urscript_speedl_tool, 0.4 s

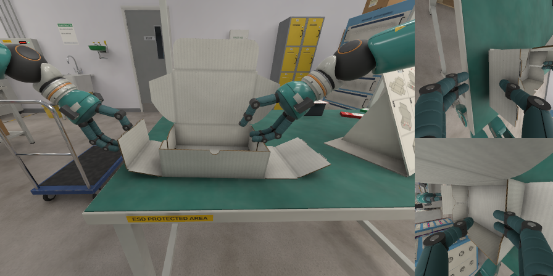R 112 146 359, -75 66 10, 66 74 11, 35, tips 0 -27 145, 12 25 147, -12 25 146. L -231 180 372, 62 78 11, 78 -62 -9, 54, tips 0 37 145, 12 -34 147, -12 -35 147. Base. Head 0 26. Camera 241, 0 43 90, 100 0 0

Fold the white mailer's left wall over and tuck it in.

speedl(in_tool([0.000, 0.000, 0.000, 0.00, 0.00, 0.00]), a=5) # right
rq_move(144) # right
set_thumb([0.000, 0.000, 0.000]) # right
set_index([0.000, 0.000, 0.000]) # right
set_middle([0.000, 0.002, -0.001]) # right
speedl(in_tool([-0.003, 0.134, 0.075, -0.30, 0.07, 0.06]), a=5) # left
rq_move(140) # left
set_thumb([0.000, 0.000, 0.000]) # left
set_index([0.000, 0.000, 0.000]) # left
set_middle([0.000, 0.000, 0.000]) # left
set_base([0.000, 0.000, 0.000])
set_head([0.00, 0.00])
